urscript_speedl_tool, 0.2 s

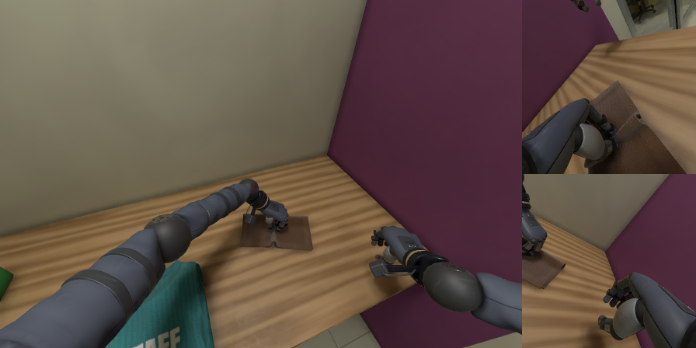R 321 526 285, 4 97 26, 13 -26 96, 22, tips 15 28 124, 21 65 125, 4 65 125, -12 66 122, -28 68 110. L 58 681 453, -1 100 0, -100 -1 7, 4, tips 14 -31 126, 21 -49 125, 4 -52 126, -12 -47 122, -28 -49 109. Base. Head 0 41. Camera 703, 0 66 75, 100 0 0

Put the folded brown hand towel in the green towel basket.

speedl(in_tool([0.000, 0.000, 0.000, 0.00, 0.00, 0.00]), a=5) # right
rq_move(196) # right
set_thumb([0.000, 0.000, 0.000]) # right
set_index([0.000, 0.000, 0.000]) # right
set_middle([0.000, 0.000, 0.000]) # right
set_ring([0.000, 0.000, 0.000]) # right
set_little([0.000, 0.000, 0.000]) # right
speedl(in_tool([0.006, 0.006, -0.042, 0.00, 0.00, 0.00]), a=5) # left
rq_move(255) # left
set_thumb([0.000, 0.000, 0.000]) # left
set_index([0.000, 0.000, 0.000]) # left
set_middle([0.000, 0.000, 0.000]) # left
set_ring([0.000, 0.000, 0.000]) # left
set_little([0.000, 0.000, 0.000]) # left
set_base([0.000, 0.000, 0.00])
set_head([0.00, 0.00])
